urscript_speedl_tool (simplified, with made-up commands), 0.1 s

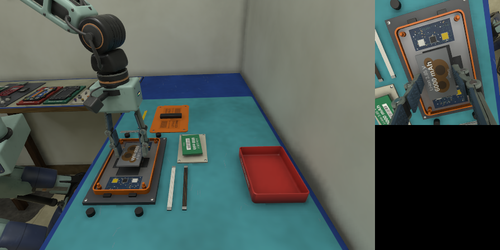R -164 334 447, 1 100 0, -100 1 3, 57. Base. Camera 400, -2 52 86, 100 4 0

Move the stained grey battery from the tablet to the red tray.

speedl(in_tool([0.000, 0.000, 0.000, 0.00, 0.00, 0.00]), a=5)
rq_move(157)
set_base([0.173, -0.099, 0.00])
